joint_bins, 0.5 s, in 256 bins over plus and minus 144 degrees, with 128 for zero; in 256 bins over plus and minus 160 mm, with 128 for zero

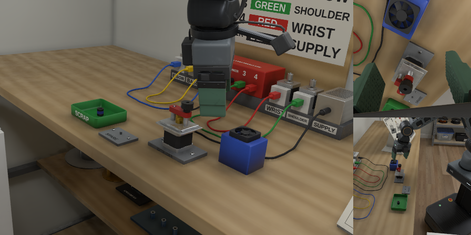R joints 21 25 93 -3 49 71, 542 -192 1005, 18 -11 -98, -98 0 -19, 76. Torso joints 486. Camera -60 -227 1193, 92 15 -36, 18 -98 7

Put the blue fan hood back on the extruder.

130 127 134 127 118 97 208 128
